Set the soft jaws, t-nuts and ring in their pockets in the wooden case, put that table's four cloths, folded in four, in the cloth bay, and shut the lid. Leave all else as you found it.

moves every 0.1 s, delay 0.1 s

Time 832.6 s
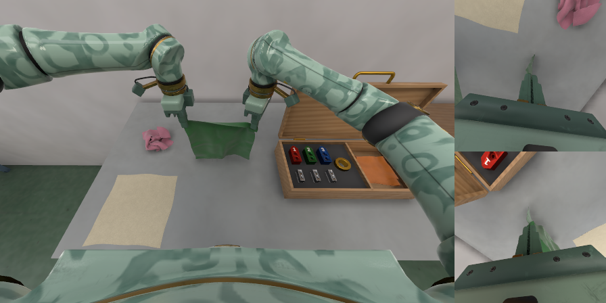C554 R521595341500600500455500411002e581557305 L463593342500600500502500600002e403527304 E500554

R500517475499496500500 L500517475
R500519476499497500500 L500519476
R501520477500497500500e507519491 L500520477
R501520477500497500500 L500520477
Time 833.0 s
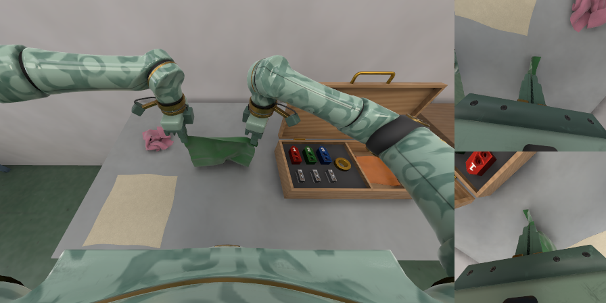C554 R521603330500600500460500408002e586564301 L463601331500600500502500600002e399532302 E500554

R500521476500496500500 L499521476
R500521477500496500500 L500521477
R500522477500497500500 L500522477
R500523478500497500500 L500523477
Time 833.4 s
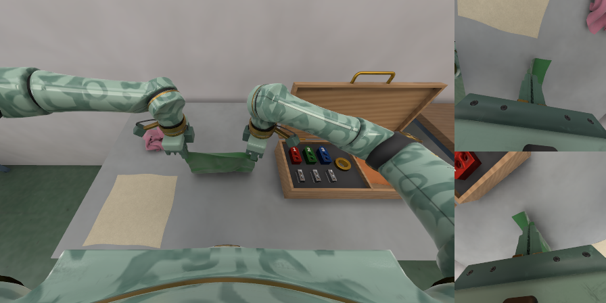C554 R521612320500600500465500406002e588572297 L463611321500600500502500600002e396537301 E500554

R500523478499496500500 L500522478
R500523478499496500500 L500522479
R500523478500497500500 L500523478
R500523478500497500500e502521484 L500523478
